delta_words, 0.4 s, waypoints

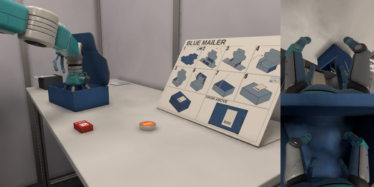R -270 229 916, 1 100 0, -100 1 0, 94, tips 0 -54 123, 54 0 123, 0 54 123, -54 0 123. L -379 106 1158, 23 94 -25, 74 -1 67, 107, tips 0 60 123, 60 0 123, 0 -60 123, -60 0 123. Base. Camera 244, 0 21 98, 100 2 0

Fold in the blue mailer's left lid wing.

R down 11 tipaway 0 open 1t500500500i500500500m500500501r500500500 L left 15 down 5 near 14 ccw 2 open 1t500500501i500500500m500500500r500500500 B500500500
